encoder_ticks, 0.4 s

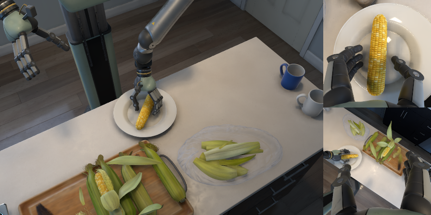R joints 3 112 28 133 -56 13 -156, 503 -282 461, 63 28 -72, 57 -80 20, 126, tips 0 -75 145, 23 74 147, 0 74 147, -23 74 147. L joints 94 14 -131 110 -34 -35 -146, 510 7 34, 44 -23 -87, -73 -66 -20, 69, tips 0 44 145, 23 -42 147, 0 -43 147, -23 -42 147. Torso joints 887. Camera 1214 -322 1063, -52 30 -80, 51 86 -1
2077,3323,2369,3557,1413,2197,270,126,0,-75,145,23,74,147,0,74,147,-23,74,147,3123,2212,552,3297,1658,1651,386,69,0,44,145,23,-42,147,0,-43,147,-23,-42,147,887

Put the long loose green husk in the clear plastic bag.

2078,3323,2369,3558,1413,2197,270,126,0,-75,145,23,74,147,0,74,147,-23,74,147,3146,2225,561,3337,1634,1646,410,70,0,45,145,23,-42,147,0,-43,147,-23,-43,147,887
